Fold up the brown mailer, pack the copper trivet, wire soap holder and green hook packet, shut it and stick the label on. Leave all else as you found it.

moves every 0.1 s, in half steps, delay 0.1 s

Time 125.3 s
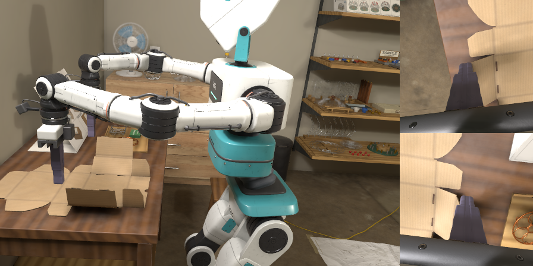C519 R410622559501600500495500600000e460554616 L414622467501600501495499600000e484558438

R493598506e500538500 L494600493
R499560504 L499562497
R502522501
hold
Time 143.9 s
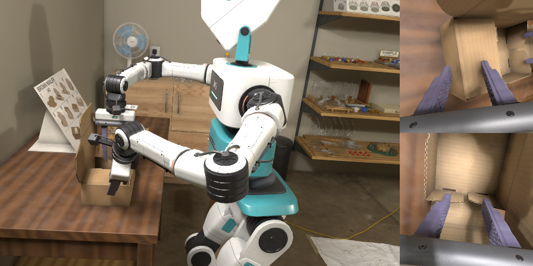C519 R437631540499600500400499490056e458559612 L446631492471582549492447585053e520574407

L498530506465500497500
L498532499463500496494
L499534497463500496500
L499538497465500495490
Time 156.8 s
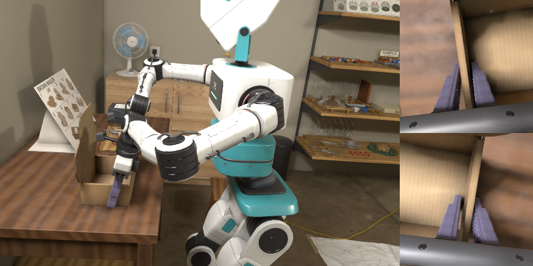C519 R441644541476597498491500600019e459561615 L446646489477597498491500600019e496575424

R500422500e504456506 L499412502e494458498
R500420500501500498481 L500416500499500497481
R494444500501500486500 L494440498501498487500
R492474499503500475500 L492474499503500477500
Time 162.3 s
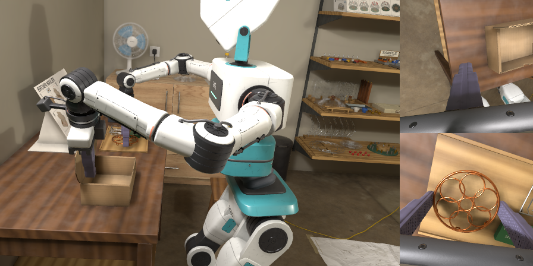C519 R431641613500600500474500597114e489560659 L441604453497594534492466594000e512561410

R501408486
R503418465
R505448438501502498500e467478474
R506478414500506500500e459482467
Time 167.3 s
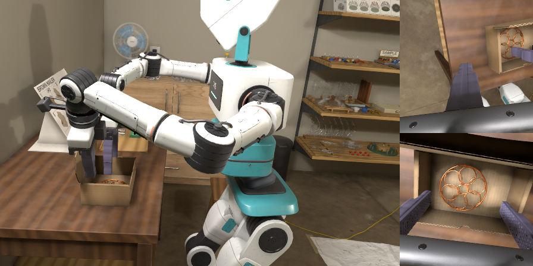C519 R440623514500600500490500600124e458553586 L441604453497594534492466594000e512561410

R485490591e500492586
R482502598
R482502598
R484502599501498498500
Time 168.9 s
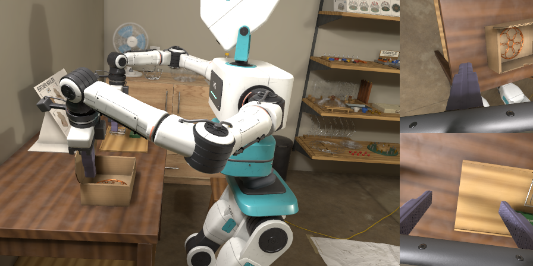C519 R424620600500600499489501599121e479553650 L441604453497594534492466594000e512561410

R482502598503498499500
R482500600
R482500598
R482500598
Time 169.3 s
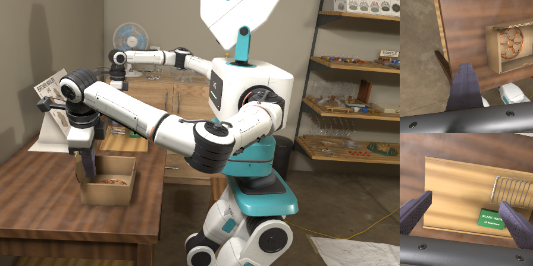C519 R420621623501600500488500599121e486555657 L441604453497594534492466594000e512561410

R482504598
R484514595e512498507
R485526587 Le503498499
R489554554
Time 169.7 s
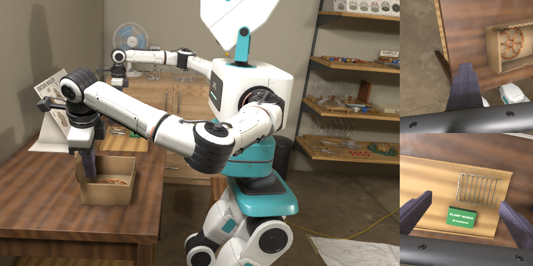C519 R417623644501600500488501599121e490555659 L441604453497594534492466594000e512561410

R496580522
R498560506
hold
R501500498
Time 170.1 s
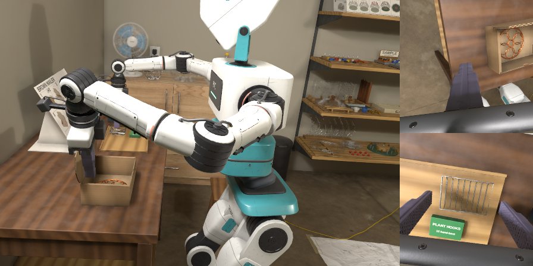C519 R415635649501600500488500599121e489558659 L441604453497594534492466594000e512561409

hold
R500504500
R500524500
R501546498
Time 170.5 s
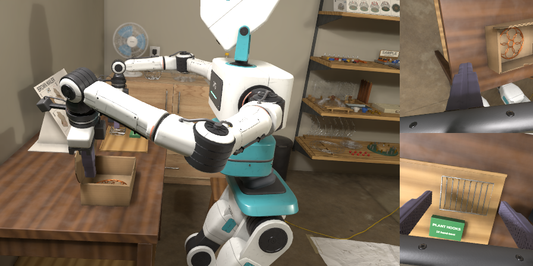C519 R416636649500600500488500599121e489558659 L441604453497594534492466594000e512561409

R501546498
R500532500
R500518500
R500510500
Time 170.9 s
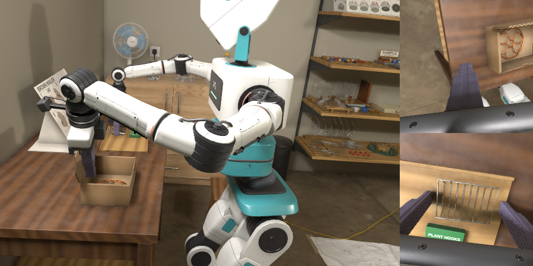C519 R416644649500600500488500599121e488561658 L441604453497594534492466594000e512561409

hold
hold
R501500498499500502473
hold
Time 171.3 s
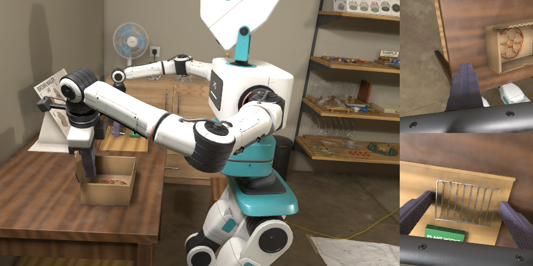C519 R416645649500600500488500599121e488562658 L441604453497594534492466594000e512561409

R500500500500500500500
hold
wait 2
R500498500
R500488500500500500490
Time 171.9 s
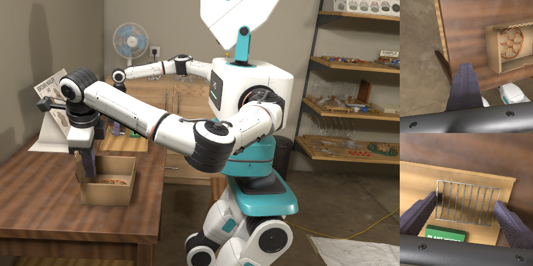C519 R416645649500600500488500599102e489562658 L441604453497594534492466594000e512561409

R499472502
R499440502
R501412496
R505406483
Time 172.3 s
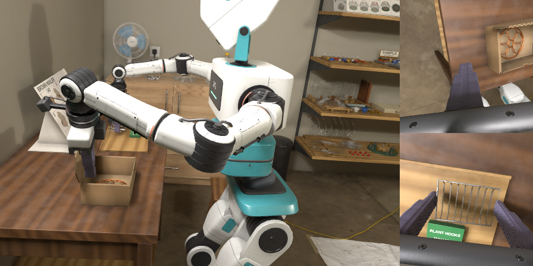C519 R416638649500600500488500599102e490560659 L441604453497594534492466594000e512561409

R507418466
R510450437
R514480411e488486491
R518496402
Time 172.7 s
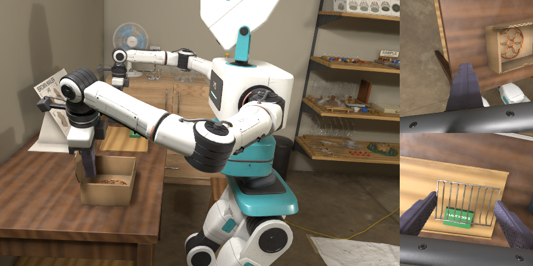C519 R417621641499600500488500599102e490556660 L441604453497594534492466594000e512561409

R518500400
R518502400
R516502399
R516500399
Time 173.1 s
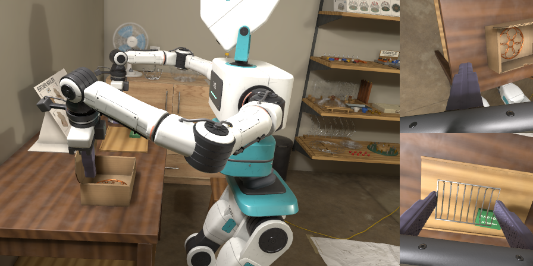C519 R421621619500600501488499599102e486554656 L441604453497594534492466594000e512561410

R516500399498502499500e464488466
R518502400
R518500400
R518502400
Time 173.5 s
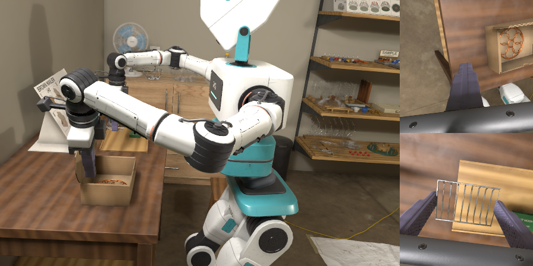C519 R425621596500600500489500599102e478553649 L441604453497594534492466594000e512561410

R516500399
R516500399
R516500399e459490434
R518502402
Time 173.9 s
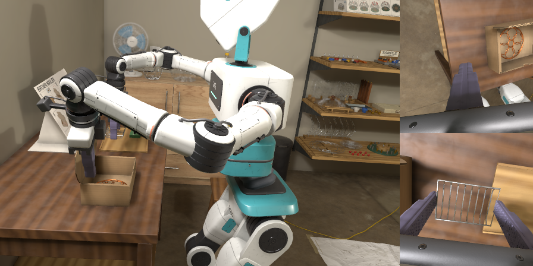C519 R429621574500600500489500599102e469553637 L441604453497594534492466594000e512561410

R518500400
R516500399
R516500401
R518500402e478494416
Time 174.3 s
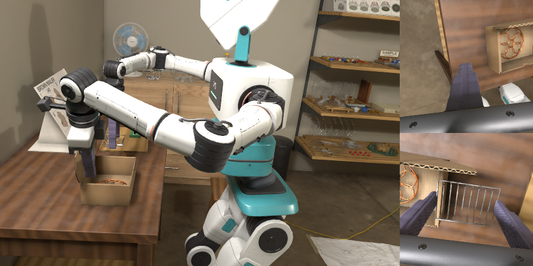C519 R433622552500600500489500599102e461552621 L441604453497594534492466594000e512561409

R516500399499502502500e483494414
R516500399e488498411
R518502400e494498412
R518500402
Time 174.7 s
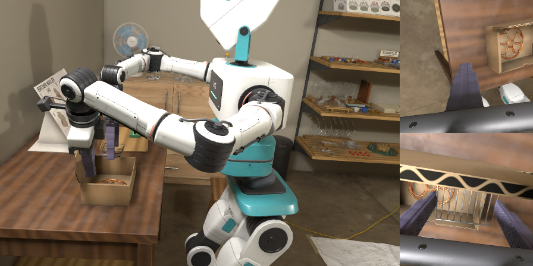C519 R437622529500600501490499600102e457551601 L441604453497594534492466594000e512561409

R515500407498500499500
R510500442
hold
hold
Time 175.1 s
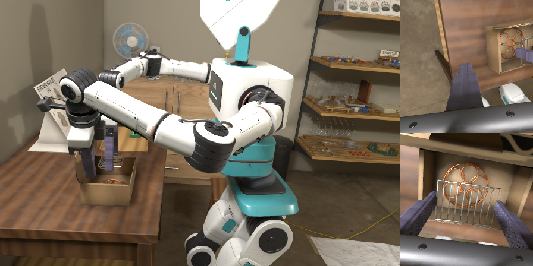C519 R441622511501600501490499600102e458552583 L441604453497594534492466594000e512561409

hold
R496526500
R493550502
R496558500
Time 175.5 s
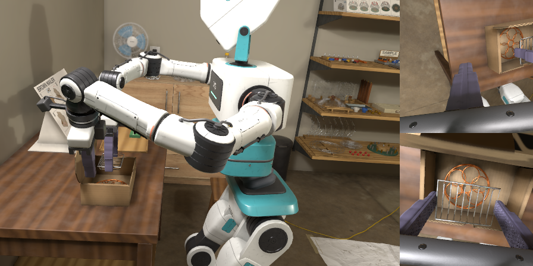C519 R440624511500600500490500600102e458553584 L441604453497594534492466594000e512561410

R498554499
R500552500499500502500e499522497
R500550500e500518496
R500540500
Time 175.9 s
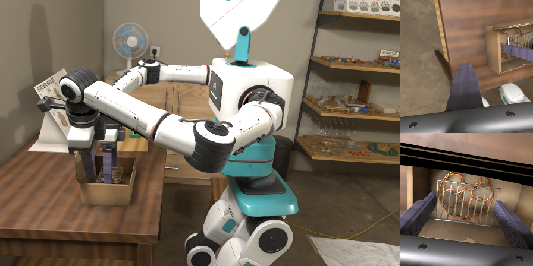C519 R440636511500600500490500600102e458559583 L441604453497594534492466594000e512561409

R500526500
R500512500
R500506500500500500510
R500504500500500500508
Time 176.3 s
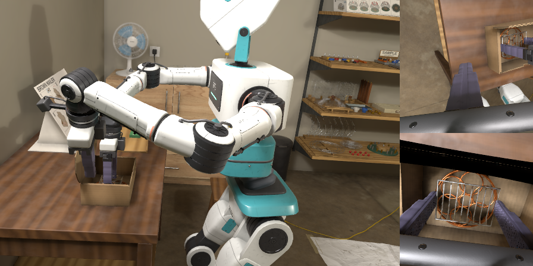C519 R440643511500600500490500600102e458562583 L441604453497594534492466594000e512561410

hold
hold
hold
hold
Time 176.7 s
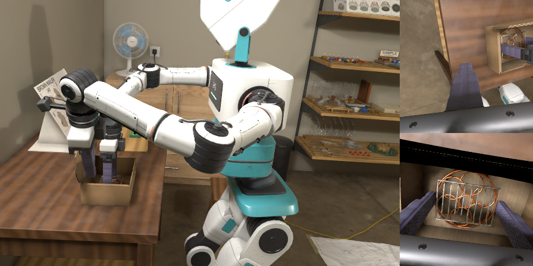C519 R440643511500600500490500600110e458563583 L441604453497594534492466594000e512561410

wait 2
R500478500
R500454500
R500428500
R500414504
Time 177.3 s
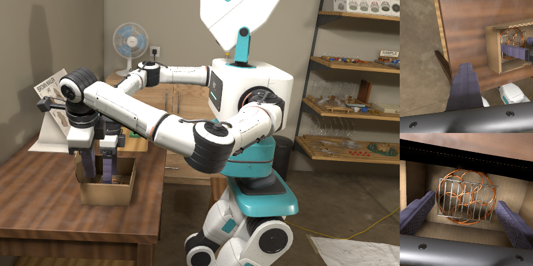C519 R440638511500600500490500600110e458560583 L441604453497594534492466594000e512561410

R503418525e499452525
R509436549500500500497
R506464576
R501490595501502498500
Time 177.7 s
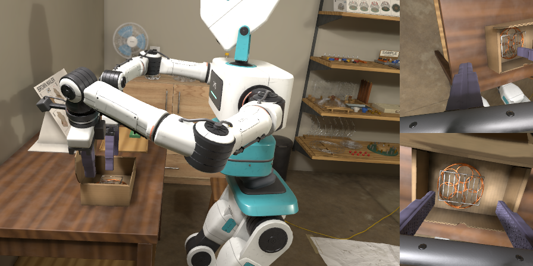C519 R441621516499600500490500600110e457551590 L441604453497594534492466594000e512560409

R497502604
R497504604e514498594
R497502604e521496592
R498500603503502499497e527500590
